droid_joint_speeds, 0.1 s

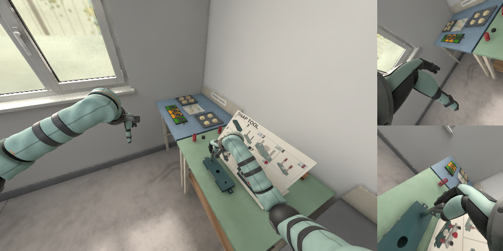R joints 29 22 -8 93 51 -89 28, 556 -222 907, 3 0 -100, 96 28 3, 9, tips 13 29 104, 18 49 105, 4 50 105. L joints 70 51 -46 105 88 -110 95, 541 153 1114, 0 0 -100, -100 0 0, 81, tips 13 10 103, 18 -89 104, 3 -90 105. Torso joints 311. Base. Camera 114 -14 1455, 78 -13 -61, -15 -99 1

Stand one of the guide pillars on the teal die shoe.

[-0.01, 0.00, -0.01, -0.01, -0.02, 0.03, -0.02, 1.00, 0.000, 0.000, 0.000, 0.000, 0.000, 0.000, 0.000, 0.000, 0.000, 0.00, 0.00, 0.00, 0.00, 0.00, 0.00, 0.00, 0.00, 0.000, 0.000, 0.000, 0.000, 0.000, 0.000, 0.000, 0.000, 0.000, 0.000, 0.000, 0.000, 0.00]
